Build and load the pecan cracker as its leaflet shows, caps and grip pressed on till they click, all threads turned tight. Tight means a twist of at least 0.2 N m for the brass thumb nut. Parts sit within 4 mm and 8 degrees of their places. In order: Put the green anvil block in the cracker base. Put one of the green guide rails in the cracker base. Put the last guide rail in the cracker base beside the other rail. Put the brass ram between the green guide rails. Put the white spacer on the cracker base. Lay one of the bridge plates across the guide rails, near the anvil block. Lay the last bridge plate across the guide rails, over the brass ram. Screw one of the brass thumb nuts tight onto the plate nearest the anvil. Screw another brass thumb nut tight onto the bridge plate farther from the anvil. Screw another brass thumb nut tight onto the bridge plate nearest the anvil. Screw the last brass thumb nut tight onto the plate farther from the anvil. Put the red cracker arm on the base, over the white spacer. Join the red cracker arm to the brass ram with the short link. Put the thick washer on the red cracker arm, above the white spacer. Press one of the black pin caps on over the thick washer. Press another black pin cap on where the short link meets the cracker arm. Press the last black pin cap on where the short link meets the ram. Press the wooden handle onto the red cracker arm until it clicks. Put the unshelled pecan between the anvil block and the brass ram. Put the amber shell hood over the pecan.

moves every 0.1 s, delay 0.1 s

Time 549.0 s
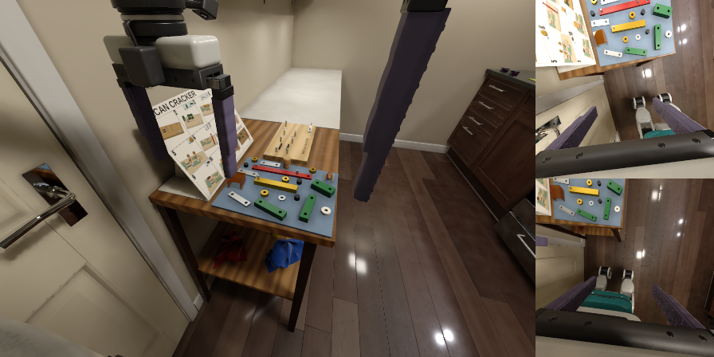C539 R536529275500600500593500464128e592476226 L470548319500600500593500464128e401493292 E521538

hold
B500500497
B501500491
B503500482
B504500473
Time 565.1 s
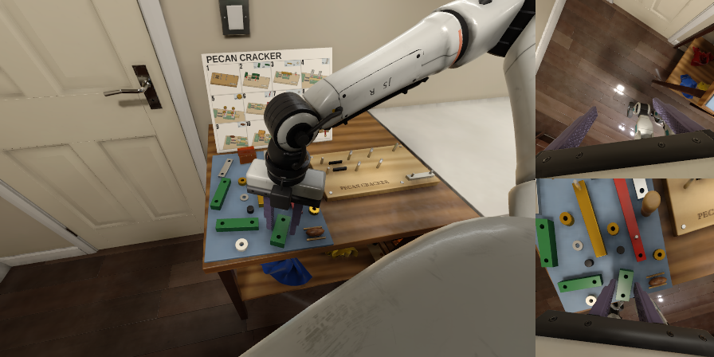C546 R508603312500600500596500472041e576506325 L390565250500600501566499575128e378516177 E471546

Re501507503
R500501500
L500500500
R500500500500500500476
hold
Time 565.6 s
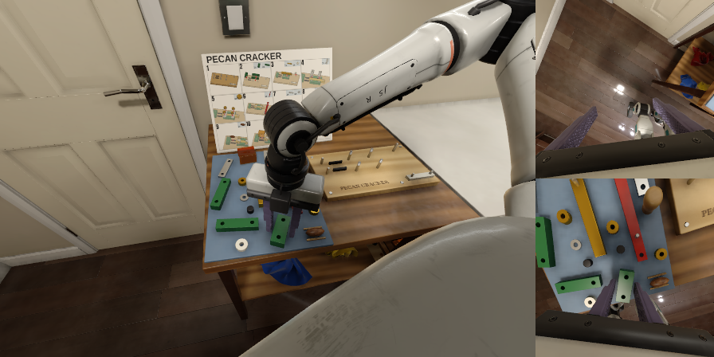C546 R508605311500600500596500472041e576508327 L390565250500600501566499575128e378516177 E471546

hold
hold
hold
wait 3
R500495500500498500500
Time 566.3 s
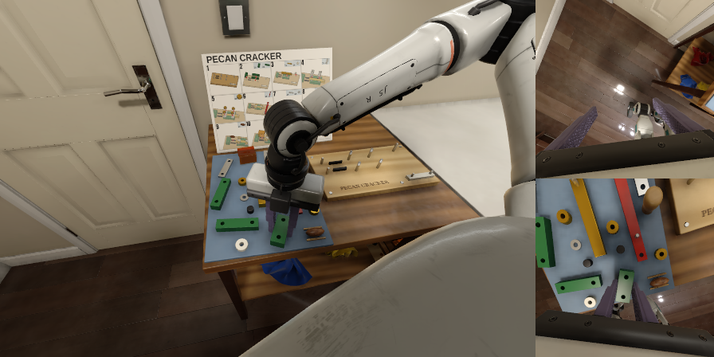C546 R508605312500600500596500472031e576508327 L390565250500600501566499575128e378516177 E471546

R500490500500497500500
R501480502500495500500
R503471505500493500500
R509467514500492500500
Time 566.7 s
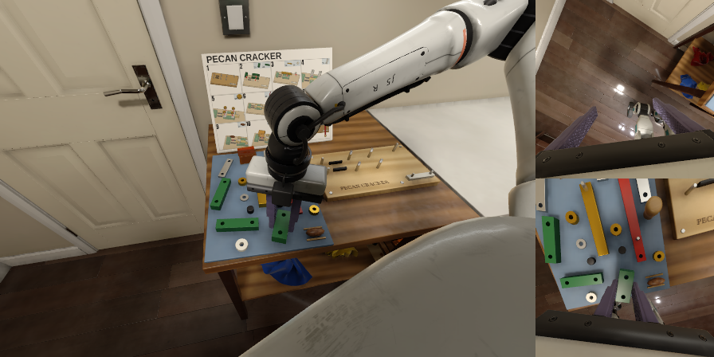C546 R508598312500600500598500479031e577507325 L390565250500600501566499575128e378516177 E471546

R515469523500491500500e527498488
R521477531500491500500e528504489
R525486536500491500500e527510490
R526493539500490500500
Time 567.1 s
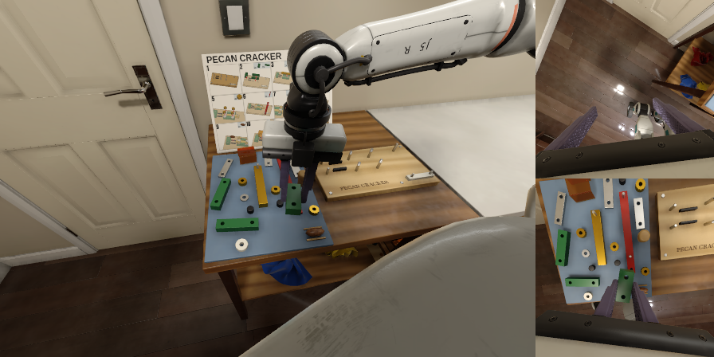C546 R516587324500600500600500492031e589507321 L390565250500600501566499575128e378516177 E471546

R526497540501490499500
R527499540501491499500
R527500540501491499500
R526500540501491500500
